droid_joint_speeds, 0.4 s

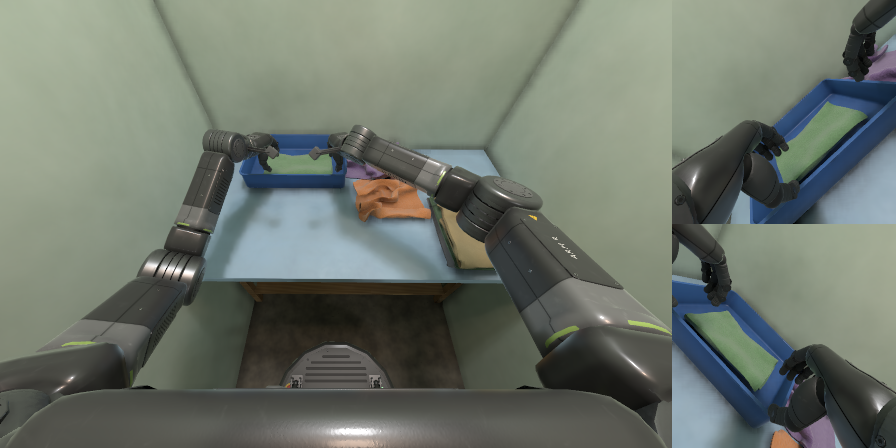R joints 74 13 -79 64 33 -47 51, 685 4 124, 28 8 -96, 92 26 29, 45, tips 15 17 124, 21 77 125, 4 77 125, -13 78 122, -28 80 109. L joints 47 17 -19 73 27 -59 1, 686 211 123, 28 -6 -96, -94 21 -28, 45, tips 14 -17 124, 21 -77 125, 4 -77 125, -13 -78 122, -28 -80 109. Torso joints 311. Base. Head 0 52. Camera 83 2 593, 59 0 -81, 0 -100 0

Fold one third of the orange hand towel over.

[0.00, 0.54, -0.01, 0.63, 0.23, -0.20, -0.04, 0.53, 0.000, 0.000, 0.000, 0.000, -0.002, 0.003, 0.000, 0.000, 0.000, 0.000, -0.003, 0.000, 0.000, 0.000, 0.000, -0.06, -0.16, -0.17, 0.33, -0.10, -0.38, 0.17, 0.54, 0.000, 0.000, 0.000, 0.000, 0.000, 0.000, 0.000, 0.000, 0.000, 0.000, 0.000, 0.000, 0.000, 0.000, 0.000, 0.000, 0.000, 0.000, 0.000, 0.00, 0.00]
